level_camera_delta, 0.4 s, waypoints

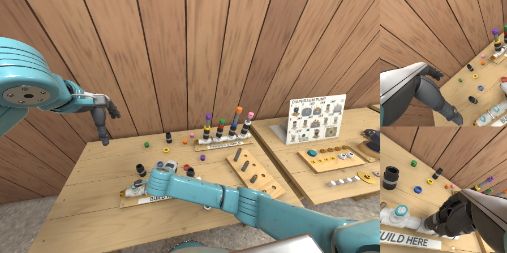R -89 575 275, 0 100 0, 18 0 98, 32, tips 15 23 124, 21 70 125, 4 70 125. L -239 262 281, 0 100 0, 17 0 -98, 96, tips 15 12 123, 21 -106 124, 4 -106 125. Base. Camera 701, 0 68 73, 100 0 0

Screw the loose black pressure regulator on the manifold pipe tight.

R499499499500491500502t500498500i500501500m500501500 L500500500 B500500500
